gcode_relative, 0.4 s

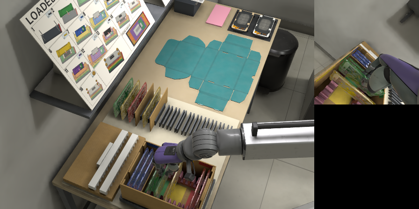R 665 482 137, -1 -1 -100, 93 36 -1, 4, tips 15 39 122, 24 58 122, 7 57 123, -8 28 64, -17 31 57. Base. Camera 292 946 1205, 42 -48 -77, -76 -65 0

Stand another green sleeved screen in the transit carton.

G91 G1 X0.3 Y-0.7 Z-13.4 A0.0 B0.0 C0.0 S0.0
